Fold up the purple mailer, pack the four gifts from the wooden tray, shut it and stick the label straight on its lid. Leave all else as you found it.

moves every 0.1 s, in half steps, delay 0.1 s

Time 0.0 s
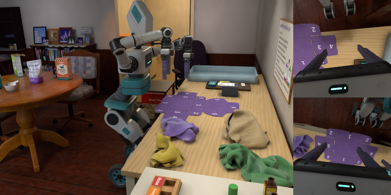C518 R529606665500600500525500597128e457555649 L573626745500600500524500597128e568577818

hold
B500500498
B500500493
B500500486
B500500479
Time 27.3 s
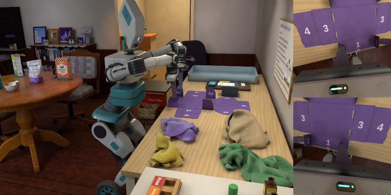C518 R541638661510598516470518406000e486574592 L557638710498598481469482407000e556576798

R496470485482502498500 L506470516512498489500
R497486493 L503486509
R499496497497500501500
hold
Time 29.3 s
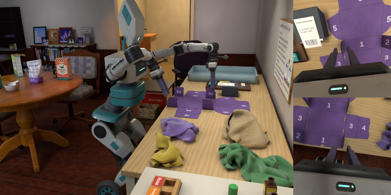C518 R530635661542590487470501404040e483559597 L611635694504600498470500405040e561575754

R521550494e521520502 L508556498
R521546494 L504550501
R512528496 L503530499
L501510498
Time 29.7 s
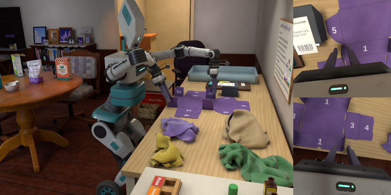C518 R534645659542590487470500404040e488563598 L613646694505600498470500405040e562581753

hold
hold
R501500498500500500496 L500500500500498500496
hold
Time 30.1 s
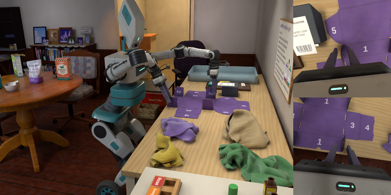C518 R534645659542590487470500404040e488564598 L613646694505600498470500405040e562581753

R500500500
L500500500500500500496
R500500500500500500496
L500500500500500500496
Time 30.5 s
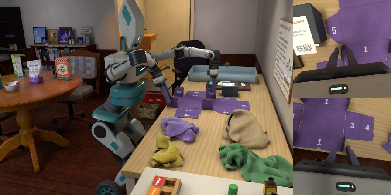C518 R534645659542590487470500404032e488564598 L613646694505600498471500404032e562581753

R500500500500500500496
L500500500500500500496
R500500500500500500496
L500500500500500500496
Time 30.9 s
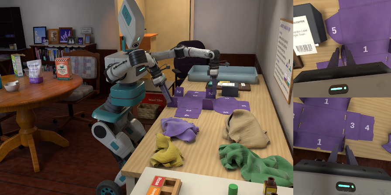C518 R534645659542590487470500404024e488564598 L613646694505600498471500404024e562581753

R500500500500500500496
L500500500500500500496
R500500500500500500496
L500500500500500500496
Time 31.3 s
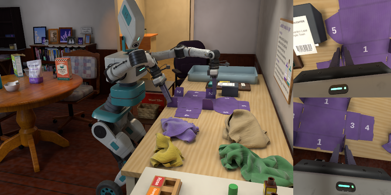C518 R534645659542590487470500404016e488564598 L613646694505600498471500404016e562581753

R500500500500500500496
L500500500500500500497
R500500500500500500497
L500500500500500500497
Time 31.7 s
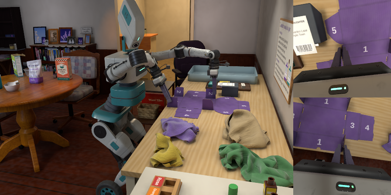C518 R534645659542590487470500404008e488564598 L613646694505600498471500404008e562581753

R500500500500500500497
L500500500500500500497
R500500500500500500497
hold
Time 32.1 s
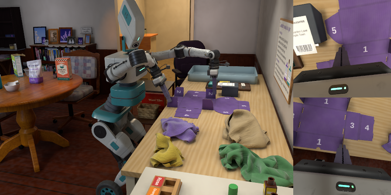C518 R534645659542590487470500404002e488564598 L613646694505600498471500404002e562581753

L500500500500500500505
R500500500500500500505
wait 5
R506494499503500514500 L496492502497500486500
R512488496507500529500 L491484503493500471500
R515488496511500534500 L487482506489500466500
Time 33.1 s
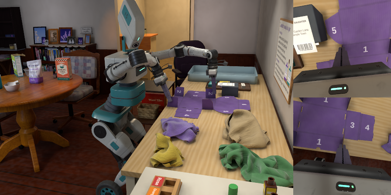C518 R535644659535593489471499404002e488564598 L612645694514599497471501404002e562580756

R513488494512500532500 L487484506488502468500
R515490496510502533500 L485484504488502468500
R515492496510502533500 L483486503489502466500
R515492496510500533500 L482486505489502466500
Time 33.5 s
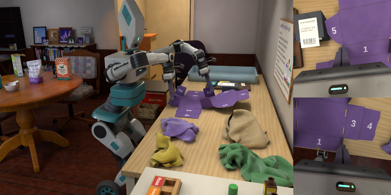C518 R538642658509600497471500404002e490567597 L609641695539591488471500404002e561574773

R515494496511500531500 L481488504490500467500e488480536
R518494495509502530500 L479490506490500467500
R518496495509502530500 L478490505489502466500
R519498496510502533500 L479492506490502467500
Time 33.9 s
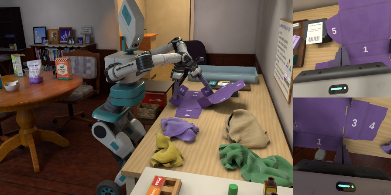C518 R542640657484599505471500404002e496571601 L605639696562576482471500404002e559570781

R521500494510502533500 L481494504491502470500
R521502494510502528500 L482496502492502476500
R521506494507500522500 L483496503493502478500
R523510494500500500500 L483498503496502485500
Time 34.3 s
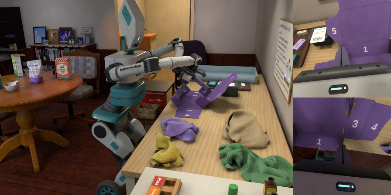C518 R545639656460591513471500404002e506576609 L602637697577559477471500404002e559572783

R529516493492502476500 L484502502497502493500e500500500
R533520490488504461505 L484504499499504497500
R535522490488504456505e467472471 L481504497500504500500
R535526490487504455500e467476471 L479508496499504502500
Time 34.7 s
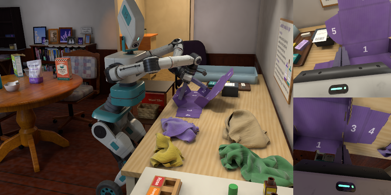C518 R550640654472596509472501404003e506576609 L600637699582552477472500404002e560573782

R534528492485504457500 L477508495501506503505
R532532492487504458500 L476512496
R530536494488504461500 L473516497
R528538494488506463500 L469520499502506508505
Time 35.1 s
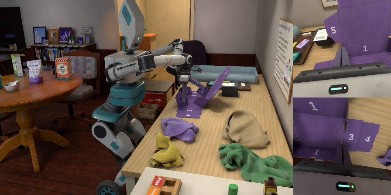C518 R556644652501600500472501404003e499572603 L597637700583550476473500404003e560573782

R524540497491504470500 L467526500502506508500
R514536500493502481500 L466536501
R505530503 L466546501503506509505
R498524503 L474558500e505516489
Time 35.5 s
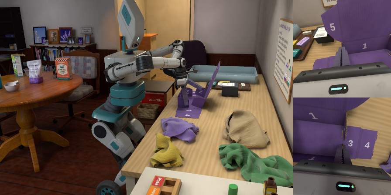C518 R560649651517598495471500404003e497572601 L592639701584548476472500404003e561575781

R495516504 L487562498
L497552498
hold
hold
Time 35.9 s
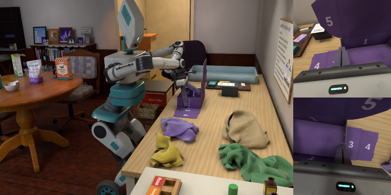C518 R559650652518598494471500404002e497572601 L589644701583550474471500404003e562577779

hold
R499506502500500500510 L503530499503500507490
R499498502
R496484502501500498500
R493462503502500497500
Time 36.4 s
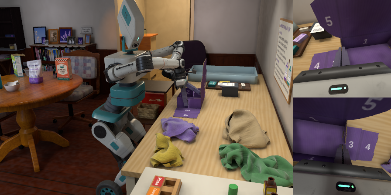C518 R559650652518598494471500404004e497572601 L589645701582551474470500405002e562577779

R489438502506500494500 L504530501502500504500
R487428498507500493500e461470483
R488434478512500493500 L504530501499500504500
R495452453519500493500 L503530502498500506500
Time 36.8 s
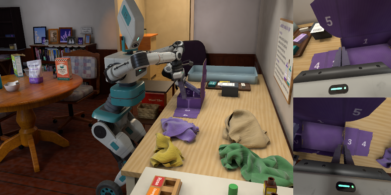C518 R556636652523597498471505404012e491567598 L589645701582551474470500404002e562577779

R501470426525500490500 L503530502496500507500
R504482407528500490500 L503528502496500507500
R503486401531500489500 L503528502493500507500
R502490403533500490500 L503528502493500507500
